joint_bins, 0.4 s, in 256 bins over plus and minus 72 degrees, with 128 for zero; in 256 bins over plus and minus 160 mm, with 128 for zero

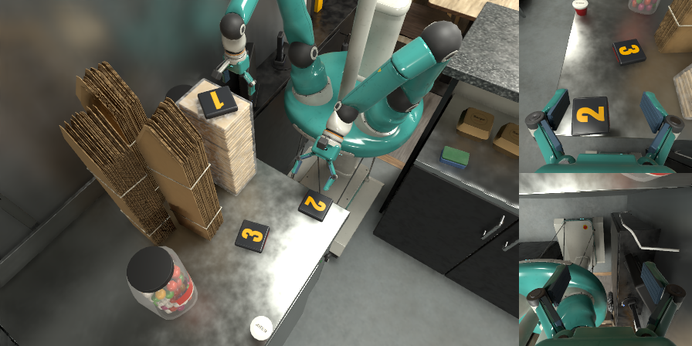R joints -1 -5 119 -22 68 10, 340 -280 192, 0 0 -100, 0 -100 0, 96. L joints -26 19 140 -125 42 -45, 498 102 137, 81 1 -59, 1 -100 -1, 96. Torso joints 573. Camera 1017 329 1049, -42 -34 -84, -58 81 -3

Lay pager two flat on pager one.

128 128 128 128 128 128 255 141 147 135 102 147 156 255 128
